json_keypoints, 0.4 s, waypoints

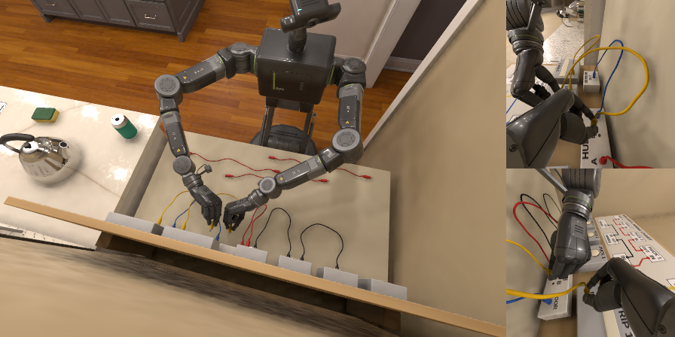R 707 -161 148, 78 19 -59, 9 91 41, 1, tips 13 34 125, 16 58 126, 6 44 68, -10 41 61, -22 41 55. L 695 -108 65, 79 -9 -61, -9 96 -26, 1, tips 13 -34 125, 16 -58 126, 7 -44 68, -10 -41 61, -21 -40 55. Base. Camera 840 58 1013, -39 -14 -91, -24 97 -4
{"right": {"points": [613.5, -183.6, 219.3, 706.4, -170.4, 143.8, 708.3, -151.0, 152.4], "thumb": [13.0, 34.3, 125.2], "index": [15.7, 57.6, 126.3], "middle": [6.3, 43.6, 67.9], "ring": [-9.7, 41.0, 60.7], "little": [-21.6, 40.6, 54.9]}, "left": {"points": [600.8, -97.4, 138.0, 694.3, -98.0, 62.0, 696.2, -118.7, 67.5], "thumb": [12.9, -34.5, 124.6], "index": [15.8, -57.9, 125.8], "middle": [6.5, -44.1, 68.0], "ring": [-9.8, -41.3, 60.9], "little": [-21.4, -39.9, 55.1]}, "base": [0.0, 0.0, 0.000]}

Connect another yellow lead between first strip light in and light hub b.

{"right": {"points": [629.5, -185.6, 207.1, 722.7, -163.2, 134.3, 722.8, -145.1, 142.7], "thumb": [14.1, 41.6, 123.5], "index": [16.5, 50.9, 124.3], "middle": [6.3, 43.5, 67.7], "ring": [-9.9, 40.3, 61.2], "little": [-21.3, 40.6, 54.9]}, "left": {"points": [627.9, -84.4, 118.2, 721.3, -92.2, 42.5, 721.2, -111.7, 47.1], "thumb": [13.9, -41.2, 122.8], "index": [16.4, -51.2, 123.9], "middle": [6.5, -44.0, 67.8], "ring": [-9.9, -41.4, 60.8], "little": [-20.5, -40.2, 55.7]}, "base": [0.1, 0.0, 0.000]}
